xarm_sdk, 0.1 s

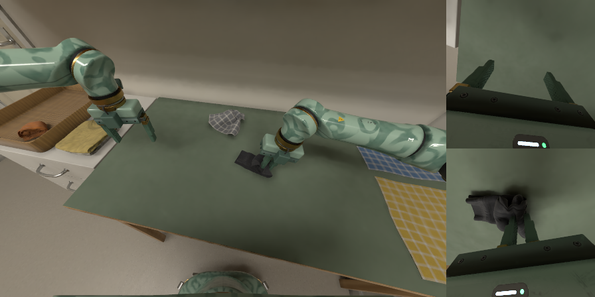R 476 -151 825, 3 18 -98, -16 -97 -19, 15. L 515 273 920, -1 -1 -100, 3 -100 1, 100. Base. Head 0 50. Camera 193 0 1253, 64 0 -77, 0 -100 0
right.set_servo_cartesian([475.9, -150.9, 825.2, -169.2, 0.1, -9.6])
right.set_gripper_position(114)
left.set_servo_cartesian([515.2, 273.4, 920.2, 179.2, 0.6, 1.5])
left.set_gripper_position(770)
base.move(0.0, 0.0, 0.0)
head.move(0.0, 50.1)

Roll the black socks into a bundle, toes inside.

right.set_servo_cartesian([476.5, -148.8, 823.7, -169.6, 0.4, -9.6])
right.set_gripper_position(81)
left.set_servo_cartesian([515.5, 273.3, 920.1, 179.2, 0.5, 1.3])
base.move(0.3, 0.2, 0.0)
